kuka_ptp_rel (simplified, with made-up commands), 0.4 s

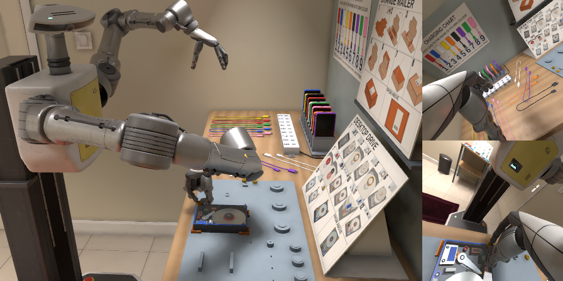R joints 85 53 -101 93 -44 74 65, 468 -123 50, -4 1 -100, -90 44 4, 0, tips 18 39 123, 20 63 124, 7 47 73, -11 45 65. L joints 61 120 -36 137 99 -64 48, 451 417 336, 0 0 -100, -100 0 0, 104, tips 9 10 133, 25 -112 135, 6 -113 135, -11 -113 131. Torso joints 646. Base. Camera 604 -1133 662, -9 92 -38, 100 9 -2

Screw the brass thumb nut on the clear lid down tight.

R: PTP_REL {A1 -0.38, A2 1.33, A3 0.06, A4 1.11, A5 0.53, A6 -2.52, A7 2.84}
R: SET_thumb({thumb_x 0.0, thumb_y 3.2, thumb_z -1.5})
R: SET_index({index_x 0.4, index_y -3.0, index_z -1.9})
R: SET_middle({middle_x 0.0, middle_y 0.5, middle_z -1.0})
R: SET_ring({ring_x 0.0, ring_y 1.0, ring_z -1.2})
L: PTP_REL {A1 0.05, A2 -0.03, A3 0.10, A4 0.06, A5 0.02, A6 -0.13, A7 0.10}
